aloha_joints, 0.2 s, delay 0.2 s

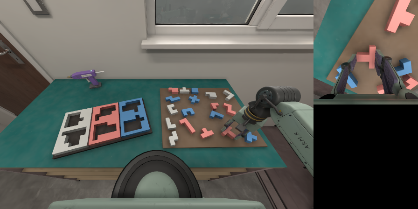R joints 116 95 -82 116 -81 95 -126, 457 -365 38, 0 1 -100, 80 60 0, 47. Torso joints 591. Base. Head 0 50. Camera 233 0 516, 64 0 -77, 0 -100 0
[2.032, 1.667, -1.429, 2.030, -1.415, 1.654, -2.200, 0.39, 0.591, 0.000, 0.000, 0.000, 0.001, 0.875]

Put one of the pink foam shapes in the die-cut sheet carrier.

[2.033, 1.667, -1.428, 2.035, -1.417, 1.653, -2.196, 0.41, 0.591, 0.000, 0.000, 0.000, 0.003, 0.873]
